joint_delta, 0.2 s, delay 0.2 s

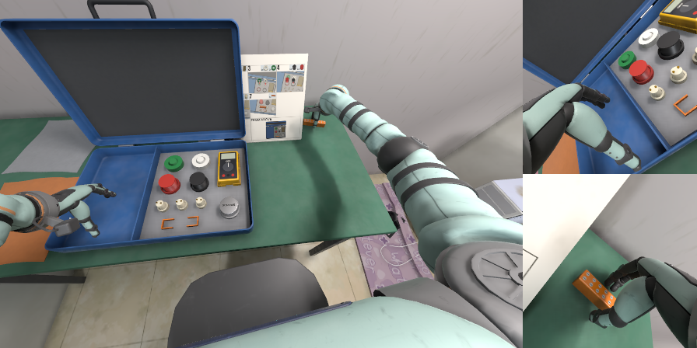R joints 62 44 -43 46 60 -60 53, 700 -383 800, 0 0 -100, 94 -33 0, 42, tips 12 12 105, 18 66 105, 4 67 105. L joints 4 92 -2 144 81 -80 85, 360 308 919, -10 0 -99, -99 1 10, 81, tips 13 10 103, 18 -89 104, 3 -89 105. Torso joints 216. Base. Head -12 49. Camera 149 -15 1325, 52 -13 -85, -20 -98 3

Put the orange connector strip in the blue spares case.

R501498500496500502498493t500505500i500496500m500496500 B500500500
